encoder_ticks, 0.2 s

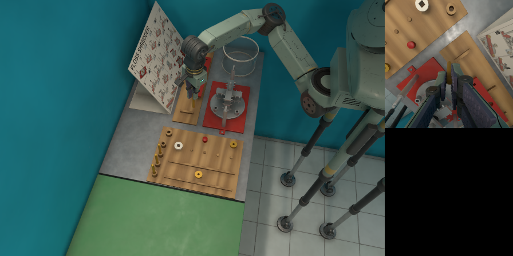R joints 50 112 -78 101 -67 97 2, 700 39 981, 1 0 -100, 79 -61 1, 7. Torso joints 608. Base. Camera 534 832 2009, 11 -52 -84, -98 -21 0
2617,3321,1164,3192,1291,3151,2074,7,608,0,0,2048

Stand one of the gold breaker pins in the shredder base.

2715,3316,1206,3243,1309,3172,2034,0,608,0,0,2048
